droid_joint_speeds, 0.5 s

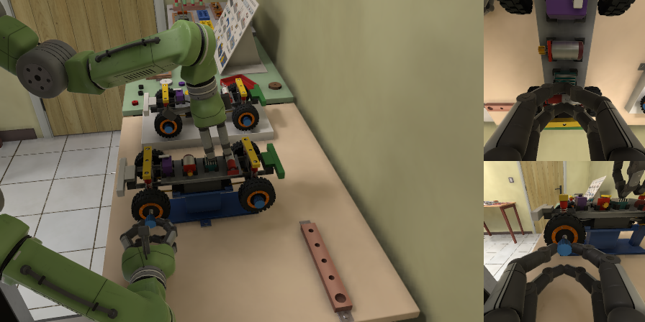R joints 22 -21 46 35 113 -128 11, 348 -61 74, 0 98 -22, 100 0 0, 16, tips 19 -15 146, 18 16 146, -18 5 142, -18 -6 142. L joints -19 -13 57 65 39 -124 -30, 506 71 165, 17 1 -98, 1 100 1, 0, tips 18 3 145, 18 -6 145, -18 -5 145, -18 4 146. Torso joints 820. Base. Camera 431 -670 670, 14 80 -58, 99 -17 0

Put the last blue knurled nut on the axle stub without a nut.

[-0.05, -0.02, 0.00, 0.03, -0.01, 0.07, -0.02, 0.99, 0.000, 0.000, 0.000, 0.000, 0.000, 0.000, 0.000, 0.000, 0.000, 0.000, 0.000, 0.000, 0.00, 0.00, 0.00, 0.00, 0.00, 0.00, 0.00, 1.00, 0.000, 0.000, 0.000, 0.000, 0.000, 0.000, 0.000, 0.000, 0.000, 0.000, 0.000, 0.000, 0.000, 0.000, 0.000, 0.000]
